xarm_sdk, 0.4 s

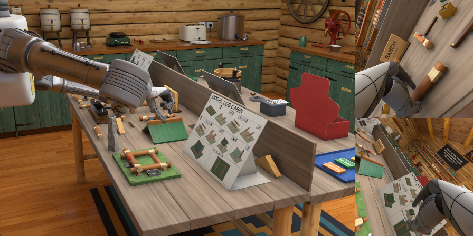R 582 -149 272, 41 -2 -91, 77 54 34, 20, tips 14 26 135, 16 76 135, 6 47 79, -11 44 71. L 613 703 23, 4 40 -92, -100 -1 -5, 19, tips 15 -26 134, 16 -76 135, 6 -47 80, -11 -44 71. Base. Camera 93 -1449 729, 36 88 -32, 93 -38 0
right.set_servo_cartesian([581.5, -149.1, 272.4, 159.6, 13.8, 120.1])
right.set_gripper_position(160)
right.move_thumb(14.4, 25.6, 134.5)
right.move_index(16.3, 76.3, 135.4)
right.move_middle(6.4, 46.5, 79.5)
right.move_ring(-10.6, 43.6, 71.4)
left.set_servo_cartesian([612.7, 702.9, 23.3, -177.0, 23.5, -88.1])
left.set_gripper_position(154)
left.move_thumb(14.6, -26.1, 134.1)
left.move_index(16.4, -75.6, 135.3)
left.move_middle(6.5, -46.6, 80.5)
left.move_ring(-10.8, -43.6, 71.3)
base.move(0.0, 0.0, 0.0)

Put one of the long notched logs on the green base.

right.set_servo_cartesian([581.3, -149.1, 272.4, 159.6, 13.8, 120.1])
right.set_gripper_position(159)
right.move_thumb(14.1, 25.7, 134.5)
right.move_index(16.1, 75.6, 135.3)
right.move_middle(6.7, 46.5, 79.3)
right.move_ring(-10.6, 43.6, 71.1)
left.set_servo_cartesian([612.5, 703.3, 17.7, -176.9, 23.5, -88.0])
left.set_gripper_position(77)
left.move_thumb(15.9, -32.5, 134.0)
left.move_index(16.5, -70.0, 135.3)
left.move_middle(6.4, -47.2, 80.3)
left.move_ring(-11.0, -43.3, 71.2)
base.move(0.0, -0.1, 0.0)
